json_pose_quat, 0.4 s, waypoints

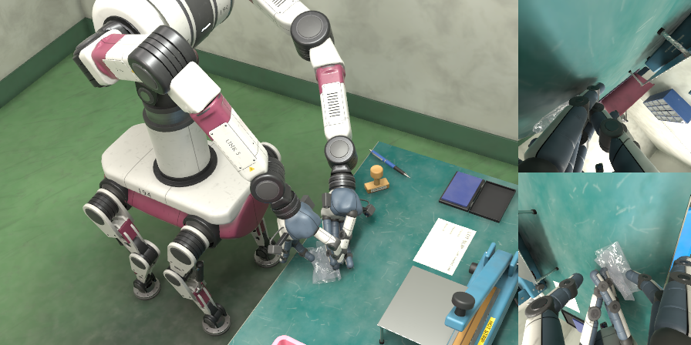R 683 -286 51, 43 9 -90, -90 1 -43, 64, tips 0 -42 145, 23 100 132, 0 40 147, -23 102 129. L 717 -254 41, 43 -78 -45, 73 2 68, 0, tips 0 -20 144, 23 -9 155, 0 -29 158, -23 -9 155. Camera 1226 -1113 1268, -46 56 -69, 83 54 -12
{"right": {"position": [0.683, -0.286, 0.051], "rotation": [0.191, -0.692, 0.685, -0.125], "gripper": 0.064, "thumb": [0.000, -0.042, 0.145], "index": [0.023, 0.100, 0.132], "middle": [0.000, 0.040, 0.147], "ring": [-0.023, 0.102, 0.129]}, "left": {"position": [0.717, -0.254, 0.041], "rotation": [0.524, 0.698, 0.486, -0.054], "gripper": 0.000, "thumb": [0.000, -0.020, 0.144], "index": [0.023, -0.009, 0.155], "middle": [0.000, -0.029, 0.158], "ring": [-0.023, -0.009, 0.155]}}

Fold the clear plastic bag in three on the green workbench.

{"right": {"position": [0.684, -0.286, 0.051], "rotation": [0.192, -0.691, 0.685, -0.126], "gripper": 0.063, "thumb": [0.000, -0.043, 0.145], "index": [0.023, 0.103, 0.129], "middle": [0.000, 0.039, 0.147], "ring": [-0.023, 0.102, 0.130]}, "left": {"thumb": [0.000, -0.035, 0.134], "middle": [0.000, 0.027, 0.138]}}
